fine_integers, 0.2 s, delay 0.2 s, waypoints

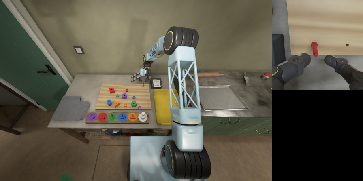R 804 119 108, 0 10 -100, 1 100 10, 26, tips 0 -26 176, 30 124 157, 0 24 178, -30 125 157. Base. Camera 16 203 925, 62 0 -78, 0 -100 0
80373,11910,10828,-189,-31344,-1497,2645,0,-2604,17552,3034,12449,15697,0,2371,17805,-3034,12460,15687,0,0,0

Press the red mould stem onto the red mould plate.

80219,11905,7195,-91,-31361,-1496,1425,0,-2251,17502,3034,12257,15840,0,1764,17604,-3034,12266,15832,26,1,-5
